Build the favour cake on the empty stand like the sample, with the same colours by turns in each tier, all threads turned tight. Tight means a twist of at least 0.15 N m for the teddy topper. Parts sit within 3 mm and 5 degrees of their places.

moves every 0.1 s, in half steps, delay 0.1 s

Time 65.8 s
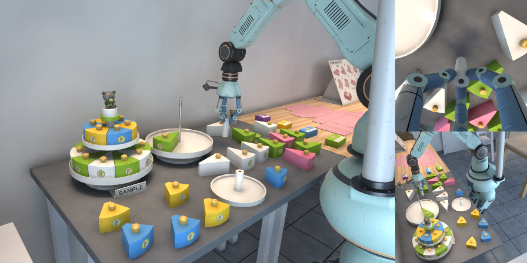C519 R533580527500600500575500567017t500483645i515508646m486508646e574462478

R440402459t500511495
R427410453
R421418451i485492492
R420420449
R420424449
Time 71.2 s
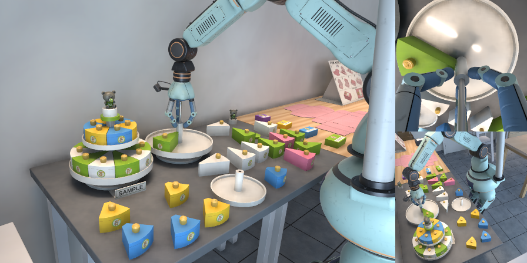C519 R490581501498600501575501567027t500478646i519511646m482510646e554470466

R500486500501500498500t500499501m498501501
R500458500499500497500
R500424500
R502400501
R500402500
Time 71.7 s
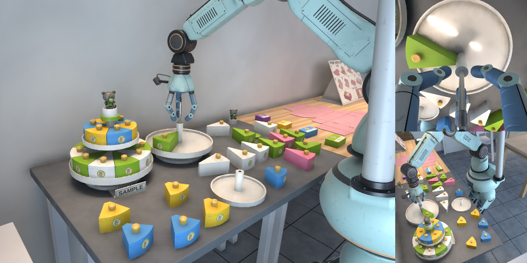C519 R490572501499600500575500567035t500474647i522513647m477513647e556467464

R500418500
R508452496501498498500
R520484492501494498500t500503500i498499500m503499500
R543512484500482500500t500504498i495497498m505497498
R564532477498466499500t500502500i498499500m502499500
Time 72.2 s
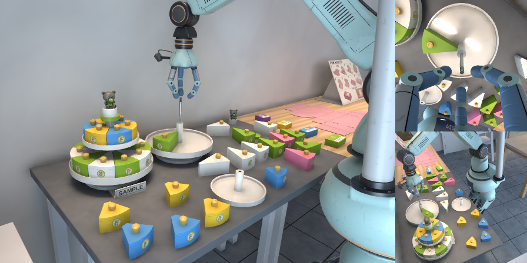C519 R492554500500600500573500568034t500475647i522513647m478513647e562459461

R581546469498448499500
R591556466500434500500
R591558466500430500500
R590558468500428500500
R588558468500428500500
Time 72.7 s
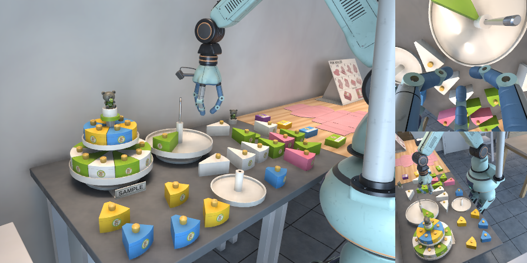C519 R513567493500600500531500595030t500477647i520512647m480512647e572451458

R591558466499428497500
R591558466499436497500
R588556468500446500500
R576548472500464500500
R557536479498484499500
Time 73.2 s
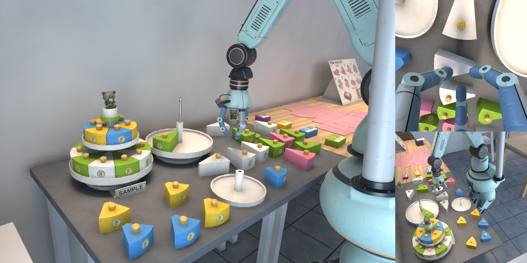C519 R538583484500600500470499595030t500477647i520512647m480512647e578448457

R533522488
R512508495
hold
hold
R496516501t500503500i497498500m503498500
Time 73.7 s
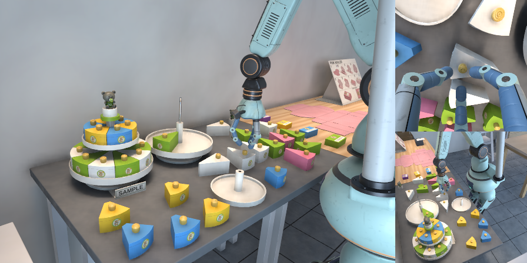C519 R547589481500600500463500593030t500477647i520512647m480512647e578448459

R494530500t500504498i496498498m504497498
R494530500t500505500i496498500m504497500
R497522501t500505500i496498500m504498500
R500516500t500503501
R500508500t500505500i496498500m504498500
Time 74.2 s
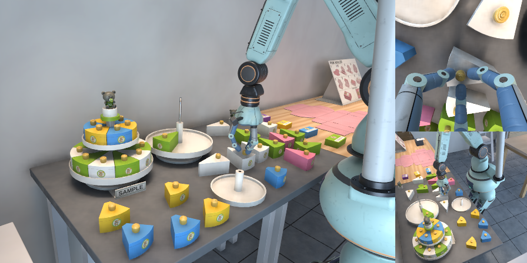C519 R545594481500600500463500593021t500482646i516510646m484509646e573452462

Rt500505500i496497500m504498500
Rt500502500i498499500m502499500
Rt500503498i495497497m505497497
Rt500506496i491495494m509494494
R500498500t500509495i489494493m511493493
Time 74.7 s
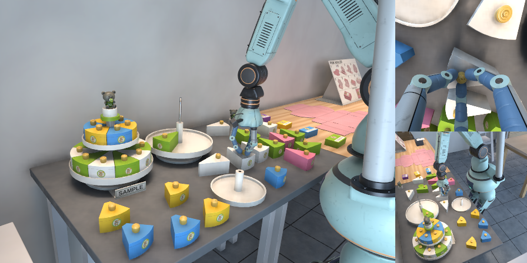C519 R545595481500600500463500593014t500486647i513508647m487508647e573453462

R500482500m511494494
R498462499
R494432498t500509496i490494495m512494494
R484412497500502500500i490494494
R462406494500514500500i489493494m512493493
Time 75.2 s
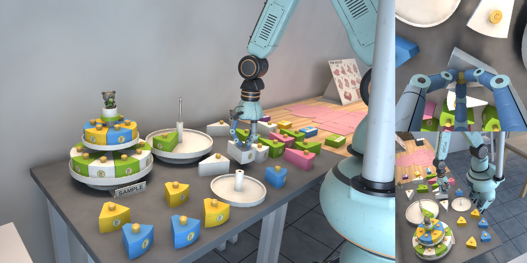C519 R545587481500600500463500593011t500487646i512507645m488507646e578448458

R439412493501528498500
R416434492501544498500
R402462490500560500500
R398482490500568500500
R401494493500572500500
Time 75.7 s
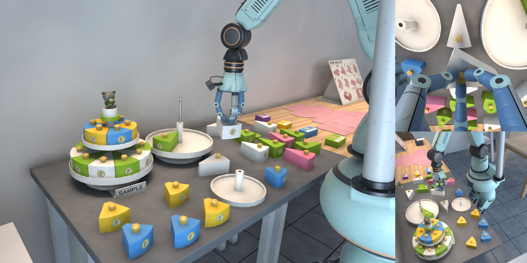C519 R527567478500600500495500600011t500487646i512507645m488507646e582443450

R410502498500572500500
R413502503501572503500
R413500510501572503500
R414500512500572500500
R415502517500572500500
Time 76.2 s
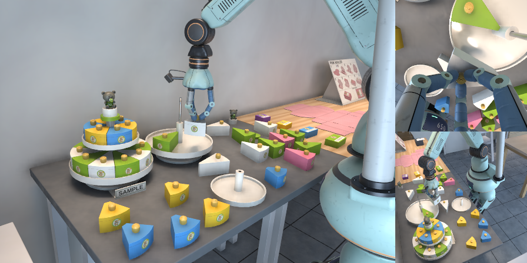C519 R501566478500600500560500580011t500487646i512507645m488507646e566453453

R409502521501572503500
R405500528501572503500
R401502533502568501500
R407506533502556501500
R421512529501540503500
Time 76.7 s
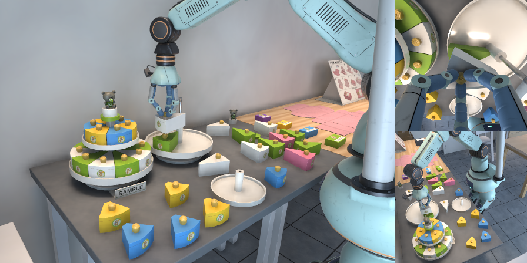C519 R476566485501600500597499525011t500487646i512507645m488507646e549470457

R451532528501522503500
R479552527
R502556520
R515550513
R513526506
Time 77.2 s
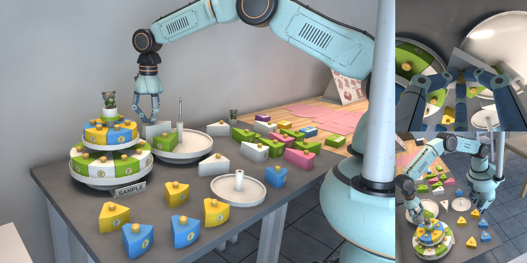C519 R465577492501600500600499505011t500487646i512507645m488507646e540486461

R506508502
R500500500
hold
R502500501
R508502501500496500500
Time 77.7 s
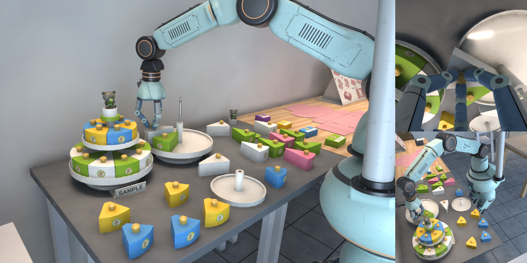C519 R466580493500600500600500506011t500487646i512507645m488507646e541486461

R515504500500494500500
R515504500500494500500
R510506501
R504514501
R500522500t500507497i492495496m509495496
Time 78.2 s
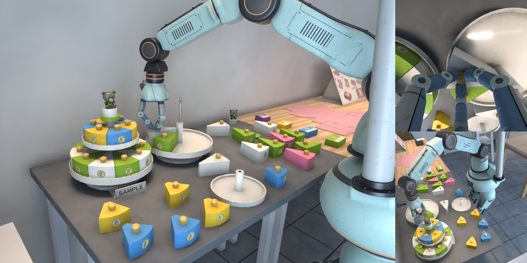C519 R469582493500600500600500510011t500487646i512507645m488507646e542484462

R500518500t500502499i497498499m503498499
R500508500t500499500i501501500m499501500
Rt500497500i503501500m497501500
Rt500496500i504502500m497502500
R500502500
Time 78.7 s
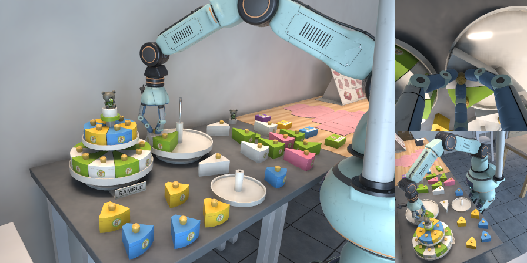C519 R469585493500600500600500510016t500484646i514508646m486508646e541485462

Rt500497500m498501500
R500496500t500495500i503502500m496502500
R500474500t500495500i503502500
R503448497m497502500
R514434483i502501501
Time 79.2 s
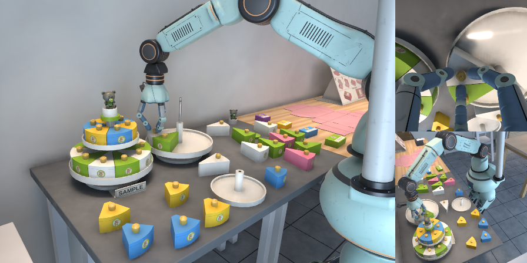C519 R469581493500600500600500510026t500478646i518510646m481510646e542484462

R525434468500502500500t500499501
R543456445500508500500
R559484429500514500500
R577502439499516497500
R591512458499518497500
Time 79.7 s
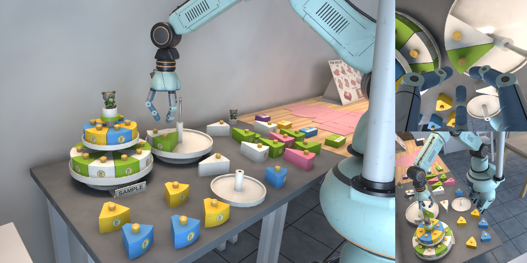C519 R480570480499600501600501502030t500477647i520511647m480511646e551467455

R604516489498518499500
R612516517500516500500
R612514536501518498500
R607514545499522497500
R604516550499526497500
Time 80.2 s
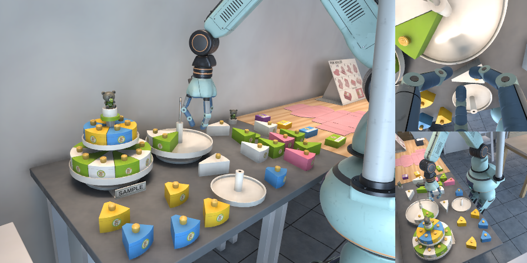C519 R510574482499600500599501485030t500477647i520511647m480511646e566453454

R600516553501528498500
R602514556500530500500
R601514558500532500500
R599514557501534498500
R601514558501538498500
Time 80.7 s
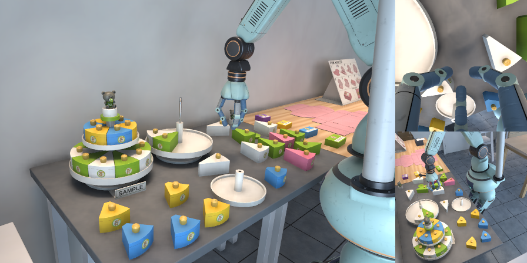C519 R538578497499600500590501457030t500477647i520511647m480511646e578449460

R601514558501540498500
R601516558501540498500
R599516559501540498500
R599514559501540498500
R597514559501534498500
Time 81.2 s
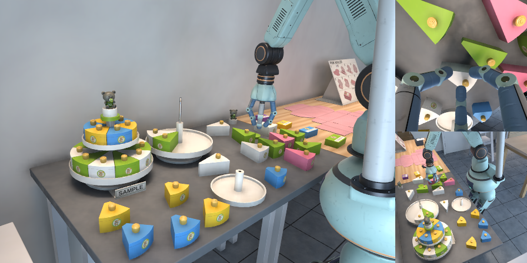C519 R565582514499600499568500427030t500477647i520511647m480511646e588448469

R601516560501530498500
R599516557501524498500
R601514560503522499500
R599514559503516499500
R592514555501508498500
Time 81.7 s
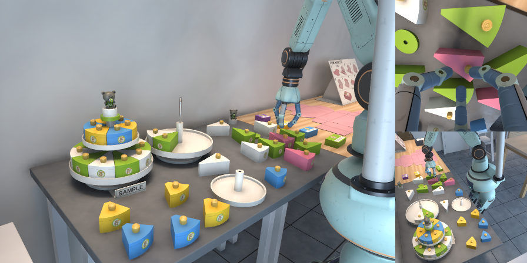C519 R593586530499600500547500412030t500477647i520511647m480511646e598452479

R578512546501504498500
R557508533
R530504518
R509502505
hold
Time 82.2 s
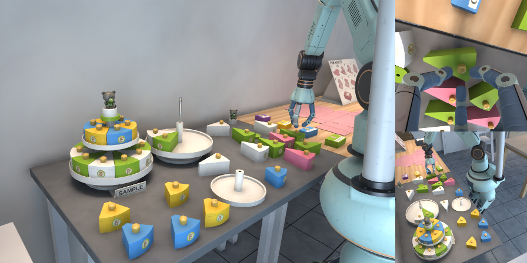C519 R609588539500600500545500411030t500477647i520511647m480511646e607456487

hold
hold
hold
R500516500t500503499i497498499m502499500
R502530501t500506498i493496497m506497498
R502530501t500506500i495497500m503498501
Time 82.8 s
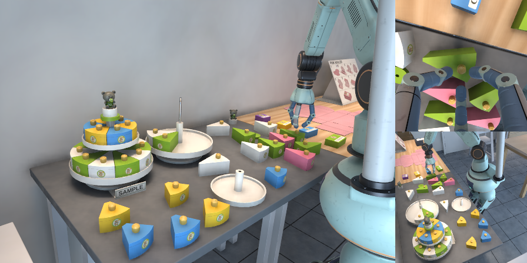C519 R609590539500600500545500411029t500477647i519511647m481511646e606457488

R501522503t500506501m508496501
R500514500t500503501i498499501m502499501
R500508500t500505500i496498500m504497500
Rt500502499i498499499m503498499
Rt500505498i494497497m507496497
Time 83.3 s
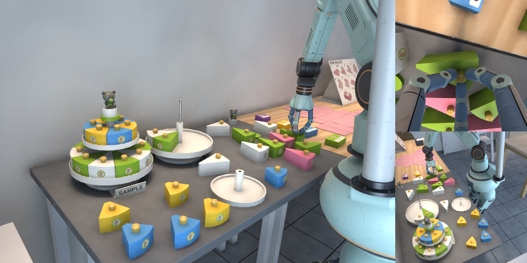C519 R609595539500600500545500411015t500485647i514508647m487508647e606460491

Rt500508496i490494495m511494494
Ri491495495m510494494
R498496499m509495495
R498480499t500507497
R496460499500498500500
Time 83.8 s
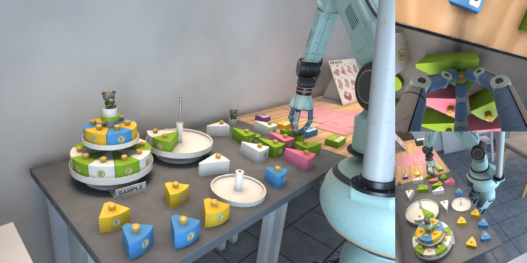C519 R609595539500600500545500411012t500486646i512507646m488507646e606460491

R477438499500494500500
R451428497500486500500
R419438497500466500500
R394460495500446500500
R386478495498432499500t500508496i490494495m511494494
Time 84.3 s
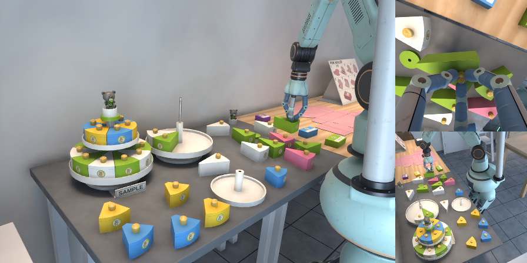C519 R598580539500600501557500418012t500486646i512507646m488507646e602452481

R389490494497426501500t500510495i489493494m512493493
R395498493499422502500i488493493m513493492
R401500495499422502500
R405500495499422502500
R411502496499424502500
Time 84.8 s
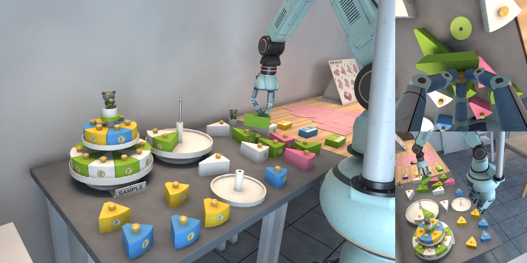C519 R568577537501600500597499474011t500486646i512507646m489507646e590454479

R415502496499424502500
R414500493499422502500
R415500489499422502500
R415500489499422502500
R418500488499422502500
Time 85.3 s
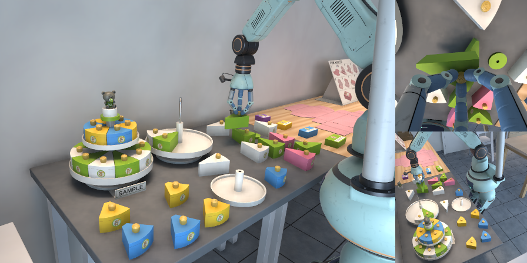C519 R544577535501600500589499546011t500486646i512507646m489507646e580459479

R419500484499424502500
R420500482499424502500
R420500481499424502500
R421500479499424502500
R418500476499422502500
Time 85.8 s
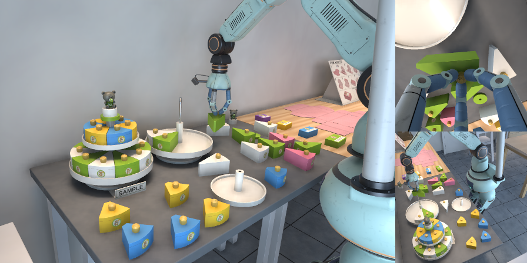C519 R522577530501600500535500594011t500486646i512507646m489507646e569465478

R414500472500422500500
R412500472500424500500
R408500472499424502500
R404500471499422502500
R395500466499422502500
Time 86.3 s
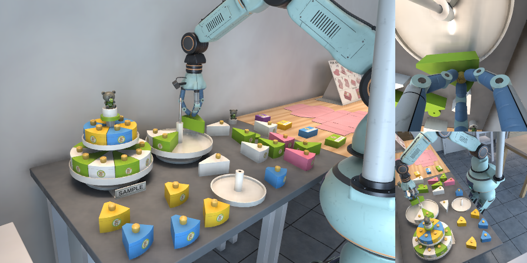C519 R498577523501600500463500593011t500486646i512507646m489507646e558473475

R390502464499428502500
R388504462499438502500
R395504462500450500500
R421504470500472500500
R447506476
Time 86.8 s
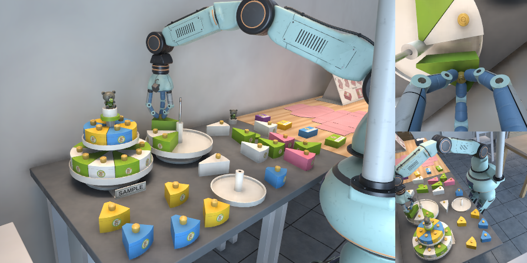C519 R469577513501600500415501553011t500486646i512507646m489507646e542494471

R488510484
R522514490
R522506497
R509502499
Rt500508496i490494495m510494495
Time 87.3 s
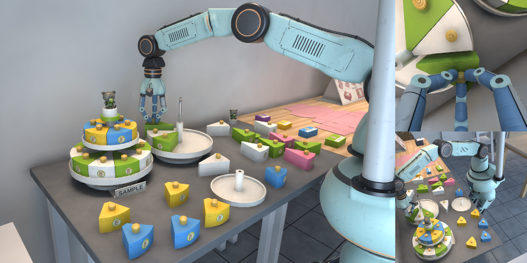C519 R466580508500600500413500550011t500486646i512507646m489507646e540496469

Rt500507497i492495496m508496496
hold
R506500496
R511502491
R511504491
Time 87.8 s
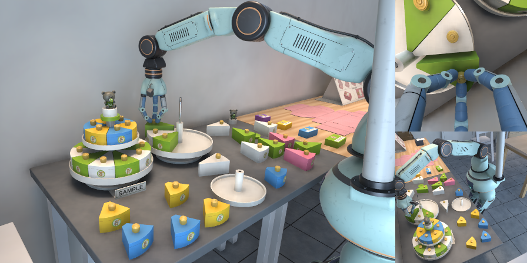C519 R466580508500600500413500550012t500486646i512507646m488507646e540495469

R506508494
R503514497
R500522500t500505498i494496497m506496497
R500518500t500502499i498499499m502499499
R500508500t500499500i501501500m499501500
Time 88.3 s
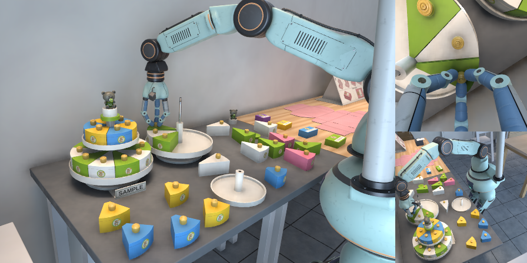C519 R468584506501600500413500550012t500486646i513507646m488507646e541493468

R500504500t500497500i503502500m497502500
Rt500495500i504502500m496502500
hold
Ri502501500m497502500
R500496500t500496500i503502500m495503500
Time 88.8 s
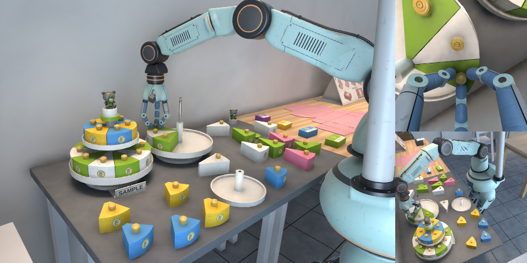C519 R468585507500600500413500550020t500482646i516509646m485509646e540494468

R499482502
R502468507t500497500
R514470523
R525482546i501501500
R536496570
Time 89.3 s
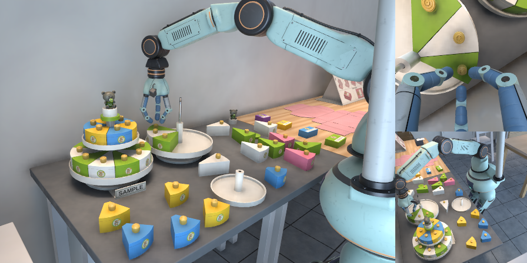C519 R469579509500600500413500550029t500477646i519511646m480512646e542492469

R548508587500502500500
R563514585
R577514581500504500500
R584514571
R589514562500504500500
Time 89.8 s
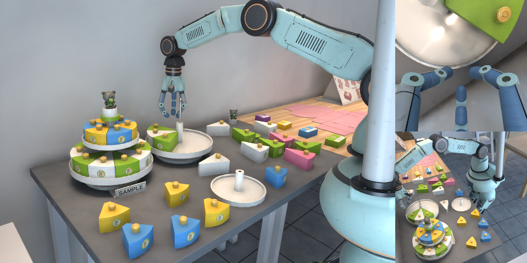C519 R484581531500600500414500551030t500477646i520512646m480512646e549492480

R593512557
R596514554500502500500
R597514552500504500500
R597514552
R597514552
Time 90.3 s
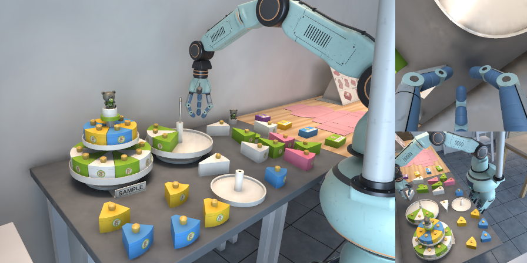C519 R509585547500600500416500554030t500477646i520512646m480512646e561485488

R589514550501502498500
R571510540
R552508527
R529504516
hold
